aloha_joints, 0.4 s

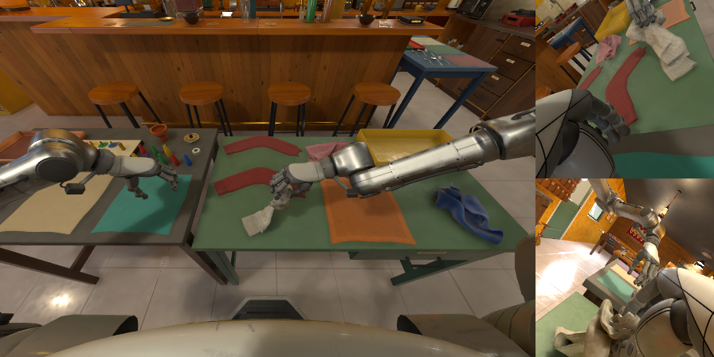R joints 86 65 -117 129 39 14 26, 448 -43 933, -3 46 -89, -5 89 46, 9, tips 17 42 133, 24 66 135, 6 68 135, -11 64 131. L joints 6 83 -9 134 93 -57 -16, 461 343 940, 0 0 -100, -50 87 0, 69, tips 12 -8 134, 25 -94 135, 7 -93 135, -11 -94 131. Torso joints 702. Base. Head 0 50. Camera 130 2 1397, 64 0 -77, 0 -100 0
[0.113, 1.444, -0.152, 2.337, 1.617, -1.000, -0.286, 0.67, 0.012, -0.008, 0.134, 0.025, -0.094, 0.135, 0.007, -0.093, 0.135, -0.011, -0.094, 0.131, 1.492, 1.137, -2.046, 2.255, 0.673, 0.249, 0.451, 0.08, 0.017, 0.042, 0.133, 0.024, 0.066, 0.135, 0.006, 0.068, 0.135, -0.011, 0.064, 0.131, 0.702, 0.000, 0.000, 0.000, -0.002, 0.871]

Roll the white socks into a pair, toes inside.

[0.114, 1.445, -0.151, 2.337, 1.618, -1.000, -0.286, 0.67, 0.011, -0.008, 0.134, 0.025, -0.094, 0.135, 0.007, -0.093, 0.135, -0.011, -0.095, 0.131, 1.432, 1.160, -1.953, 2.261, 0.709, 0.367, 0.418, 0.04, 0.017, 0.045, 0.132, 0.024, 0.064, 0.135, 0.006, 0.066, 0.135, -0.012, 0.062, 0.131, 0.702, 0.000, 0.000, 0.000, -0.001, 0.871]
